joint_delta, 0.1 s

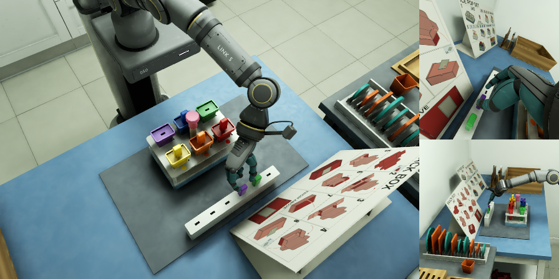R joints -2 58 11 51 -57 63 128, 698 -37 136, 45 1 -89, 2 -100 0, 17, tips 13 19 104, 13 59 105, 5 37 62. Torso joints 546. Base. Camera 858 -258 785, -40 29 -87, 56 83 2

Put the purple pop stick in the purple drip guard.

R499501498503498496505499t500500500i500500500m500500500 B500500500
